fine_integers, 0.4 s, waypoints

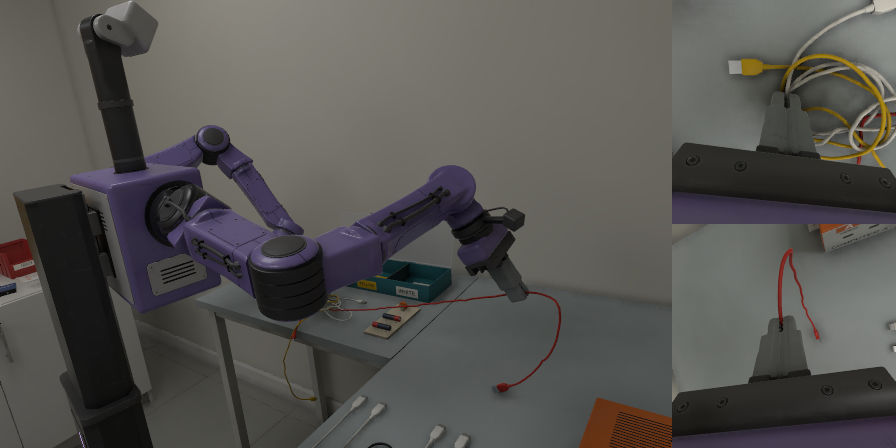R 455 -621 214, 28 -41 -87, -96 -14 -24, 2. L 481 24 21, 25 -11 -96, -38 -93 1, 3. Base. Camera -226 -1012 573, 59 76 -26, 76 -64 -12
45510,-62091,21357,21587,-19775,7613,224,48060,2434,2070,29963,-5844,4110,330,0,0,0

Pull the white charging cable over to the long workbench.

45514,-62106,21368,21614,-19786,7601,0,48064,2472,2074,29972,-5856,4118,0,7,0,2
